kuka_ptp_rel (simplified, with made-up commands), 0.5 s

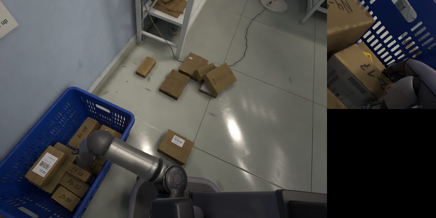R joints 113 18 6 94 104 59 -18, 434 -335 93, -1 -12 -99, -34 -93 12, 46, tips 12 8 105, 17 67 105, 4 68 105, -10 68 102. Torso joints 70. Base. Camera 155 -106 1104, -5 -45 -89, -99 -9 10

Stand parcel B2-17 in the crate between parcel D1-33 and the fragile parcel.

PTP_REL {A1 -2.62, A2 -0.08, A3 0.30, A4 -2.15, A5 -0.34, A6 -0.58, A7 0.26}
GRIP(31.4)
SET_thumb({thumb_x 1.4, thumb_y -0.5, thumb_z 0.1})
